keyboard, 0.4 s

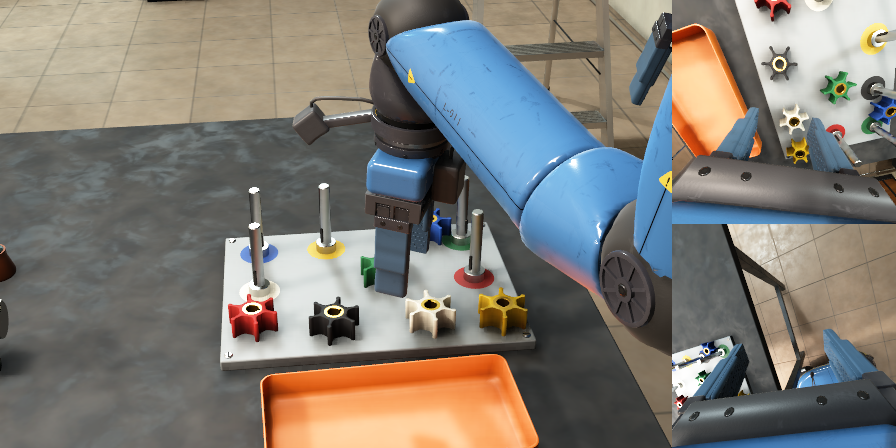R 355 400 902, -18 94 29, 98 20 -5, 94. L 49 474 721, -4 100 5, 35 -3 94, 62. Camera 571, -1 52 86, 100 3 0

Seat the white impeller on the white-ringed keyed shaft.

R> d1 w1 L> d22 f34 w12 k3 e3 l2
